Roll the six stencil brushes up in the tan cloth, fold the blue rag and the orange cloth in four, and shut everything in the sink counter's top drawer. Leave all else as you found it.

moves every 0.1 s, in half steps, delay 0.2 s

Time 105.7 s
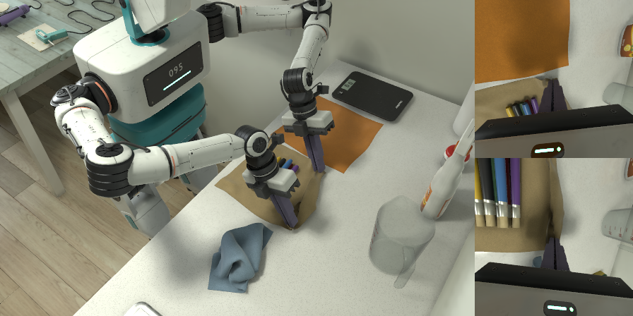C547 R523729403538591482570459442002e432651383 L546729447527591469574460447002e548664540

R500504500
hold
hold
hold
hold
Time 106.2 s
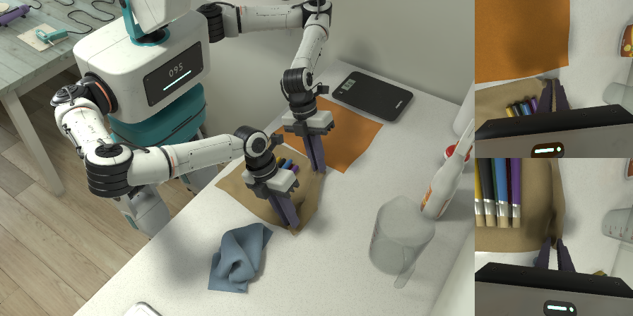C547 R523729403538591481570459442024e432651382 L546729447527591469574460447019e548664540

hold
hold
R497494503502500504500 L500500500
R496484504503500506500 L500496500
R493470505505498507500 L499492501500500503500
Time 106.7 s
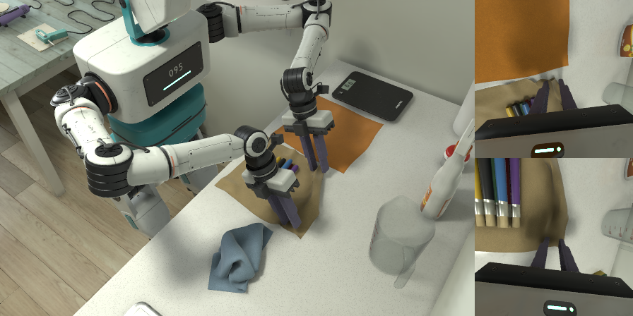C547 R523729403537591482570459442025e432651382 L546729447527591469574460447026e548664540

R490464505505494507500 L499488501502500504500
R485470505503488508500 L499486501503500503500
R479476505502482510503 L497486500
R477480504500478508500 L497488500503500503500
R475484504500474508500 L499488501
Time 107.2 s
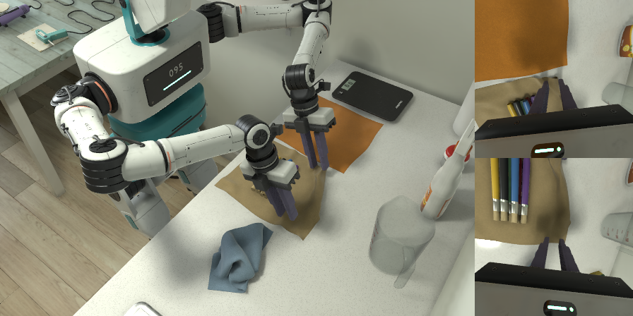C547 R520721405532594487577467446026e431648383 L546726447525592470575462446026e548663540

R473486505500472508500 L497488500503500503500
R473486505500472508500 L496488502503500503500
R472486504500472508500 L494488500503500503500
R472484504500472508500 L491490497504500504500
R473484502497472509500 L488492495504500504500
